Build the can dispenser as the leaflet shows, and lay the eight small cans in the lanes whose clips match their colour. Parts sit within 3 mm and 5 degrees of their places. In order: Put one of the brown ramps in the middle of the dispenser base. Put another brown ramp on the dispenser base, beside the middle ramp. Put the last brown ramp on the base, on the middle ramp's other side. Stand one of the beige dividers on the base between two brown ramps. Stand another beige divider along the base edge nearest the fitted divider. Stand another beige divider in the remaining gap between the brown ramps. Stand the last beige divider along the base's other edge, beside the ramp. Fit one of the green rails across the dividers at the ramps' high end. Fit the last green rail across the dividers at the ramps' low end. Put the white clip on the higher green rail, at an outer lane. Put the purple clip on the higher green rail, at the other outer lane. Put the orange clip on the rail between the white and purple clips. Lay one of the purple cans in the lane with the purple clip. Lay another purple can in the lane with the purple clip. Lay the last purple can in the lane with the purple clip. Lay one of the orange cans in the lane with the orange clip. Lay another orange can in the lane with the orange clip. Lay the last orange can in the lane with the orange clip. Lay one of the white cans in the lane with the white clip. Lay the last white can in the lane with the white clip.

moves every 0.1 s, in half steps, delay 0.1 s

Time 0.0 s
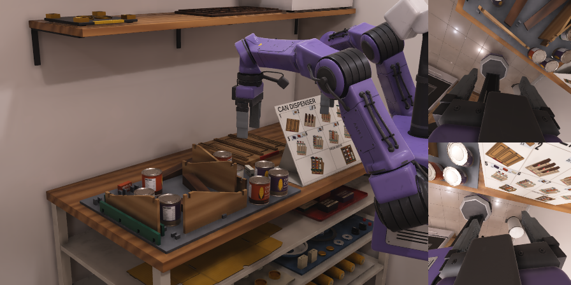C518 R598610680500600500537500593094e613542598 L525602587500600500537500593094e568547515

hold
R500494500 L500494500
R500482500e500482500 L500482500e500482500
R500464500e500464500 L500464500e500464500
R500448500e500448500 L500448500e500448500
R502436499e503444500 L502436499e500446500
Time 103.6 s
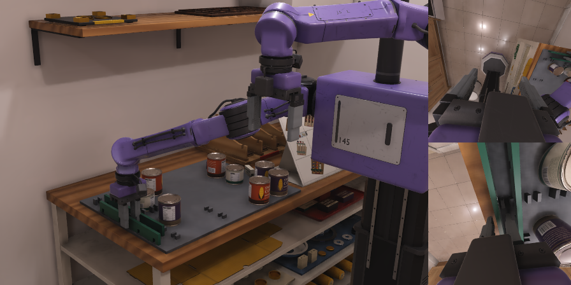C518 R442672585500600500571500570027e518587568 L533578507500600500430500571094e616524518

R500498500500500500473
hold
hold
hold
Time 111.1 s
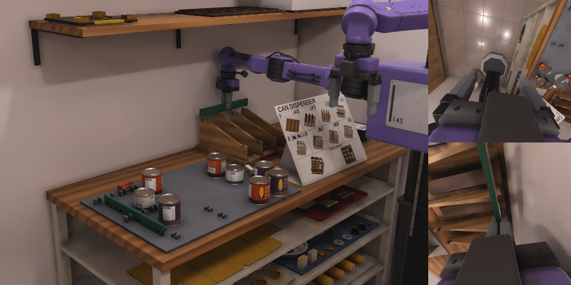C518 R513638791496600505429494570008e560581717 L586578560500600500429500570094e670523571

hold
hold
hold
R500500500
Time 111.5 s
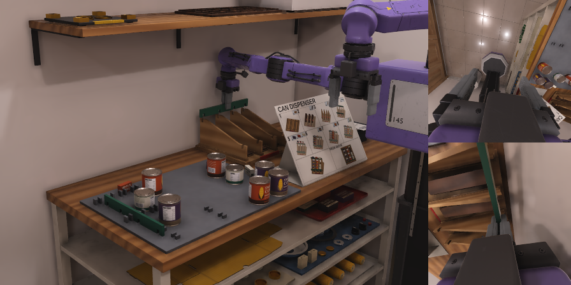C518 R513638791496600505429494570008e560581717 L586578560500600500429500570094e670523571

R498502501498500501500
R501510502
R501518502
R501524502
R500526500
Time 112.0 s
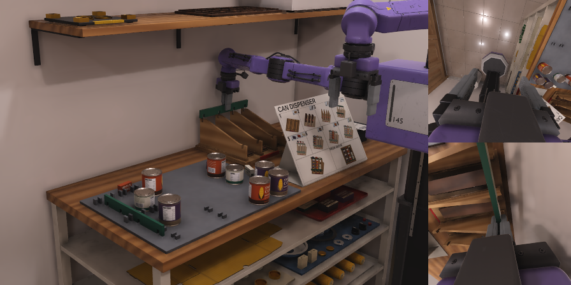C518 R513640791496600504429494570008e561581718 L586578560500600500429500570094e670523571

R500526500
R499526498
R502524499
R502522499
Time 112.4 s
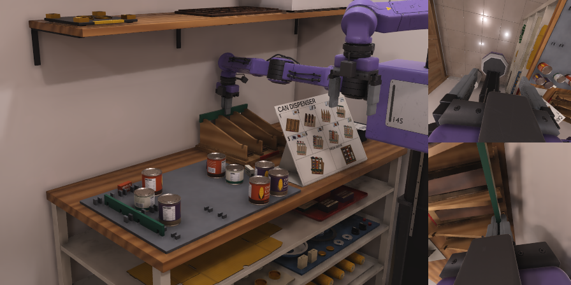C518 R513644791496600504429494570008e561583718 L586578559500600500429500570094e670523571

R502516499
hold
hold
hold
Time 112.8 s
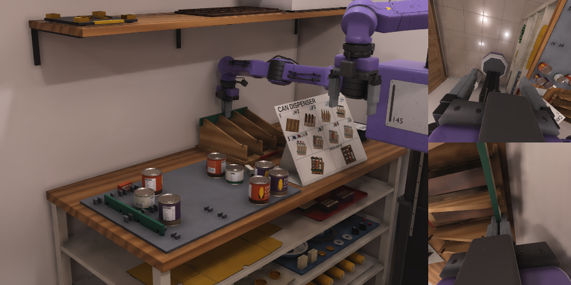C518 R513648791496600505429494570008e561584718 L586578560500600500429500570094e670523571

R500500500498500501511
hold
hold
hold
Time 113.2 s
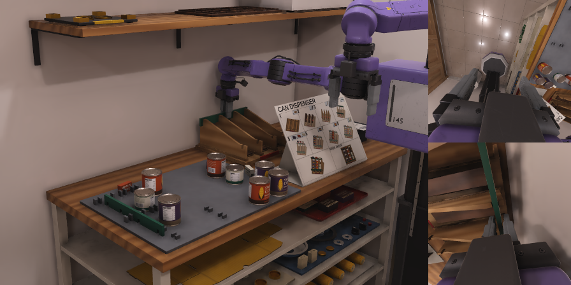C518 R513648791496600504429494570019e562584719 L586578560500600500429500570094e670523571

R502498499
hold
R502494499
R501476502
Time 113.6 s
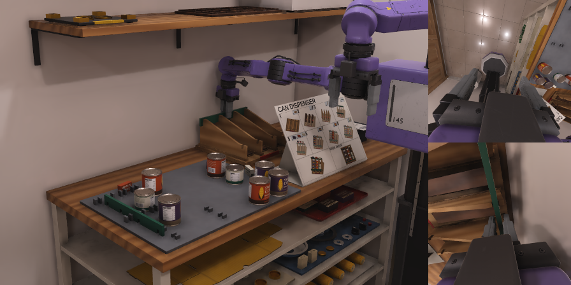C518 R513648791495600504429494570019e562584719 L586578560500600500429500570094e670523571

R501456502
R500444500
R498446491500502500500
R492460462501506502500
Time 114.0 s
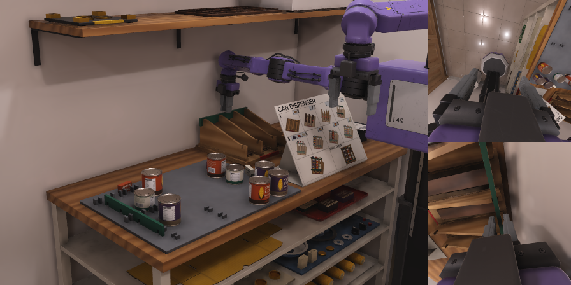C518 R513640791495600504429494570019e561582718 L586578560500600500429500570094e670523571

R486476426501514502508
R476490390503520503500e430482356
R474498368504528505500
R475500360505534506500
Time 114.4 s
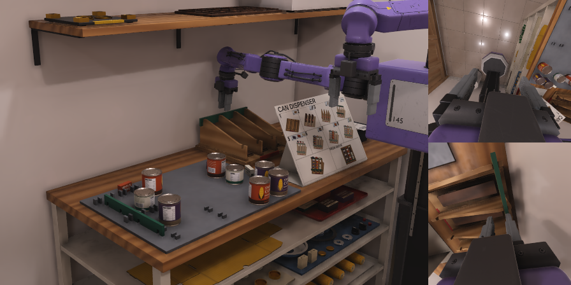C518 R510636778494600506436492576027e553578704 L586578560500600500429500570094e670523571

R476502359504538507500
R476500361501540507500e490494356
R473502361499542508500
R473502361500542510500
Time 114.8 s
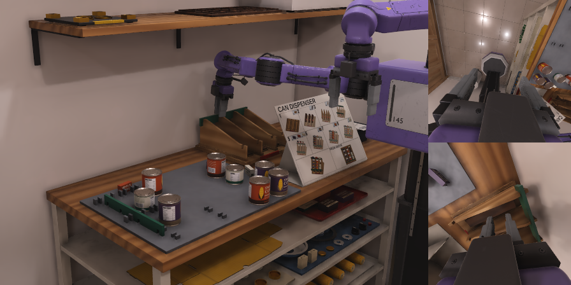C518 R506636754490599510455487588027e547576676 L586578559500600500429500570094e670523571

R472502360500542510500e522496373
R472500360500540510500e531496378
R473498361500540510500e539500384
R476500364500536510500e542496397
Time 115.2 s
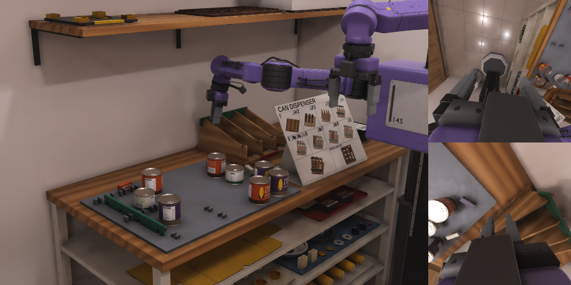C518 R501636730486598514479484596027e550575653 L586578559500600500429500570094e670524571

R477502371499530508500e546500408
R479508390498522507500e539504428
R483514413498516504500
R490522444500510503500
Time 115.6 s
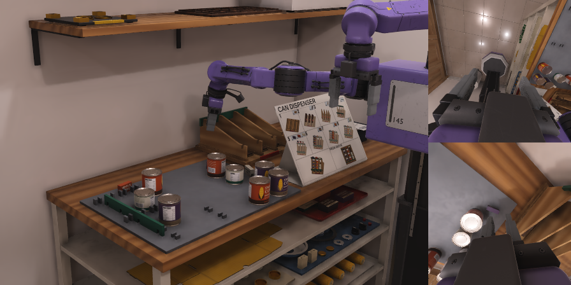C518 R497637709483597517498483598027e558575636 L586578559500600500429500570094e670524571

R494526468498506501500
R497520487498504501500
hold
hold
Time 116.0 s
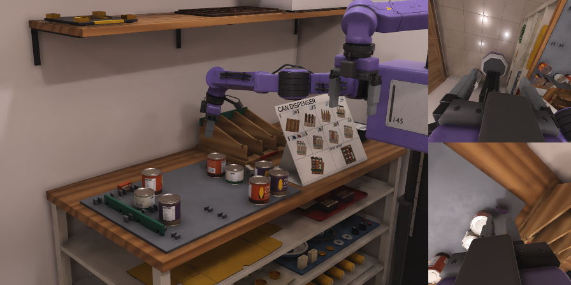C518 R496641703483597517502483599027e561577632 L586578559500600500429500570094e670524571

hold
B501500500
B509500500
B523500499
R497502497 B539500498
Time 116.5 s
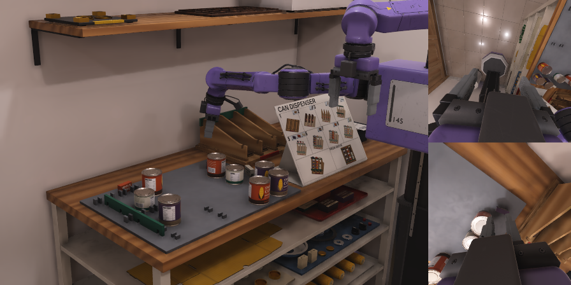C518 R495640703483597516502484599027e560577631 L586578559500600500429500570094e669524570

B551500497
B558500496
B558500496
B552500496
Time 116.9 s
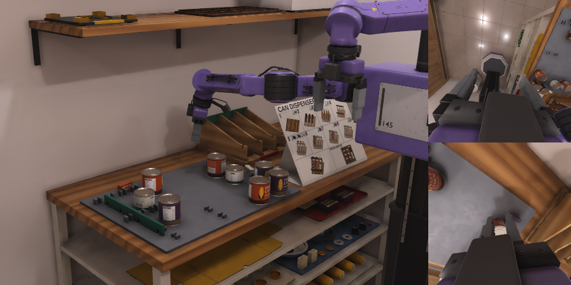C518 R482641690483597517502484599027e546577618 L572578546500600500429500571094e655524557

B541500497
B526500498
hold
hold
